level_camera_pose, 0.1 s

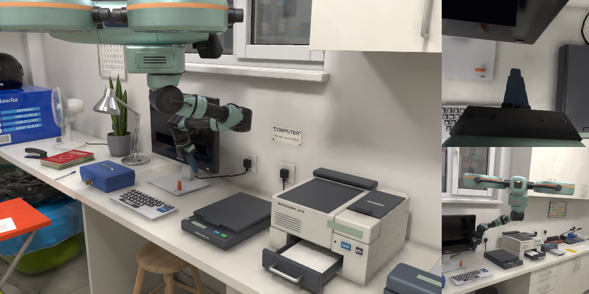R -110 543 1608, 30 91 29, 69 0 -72, 0. Camera 685, 0 26 96, 100 0 0
R472636652530591529569500428000

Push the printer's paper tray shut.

R483632644529592527569500428000
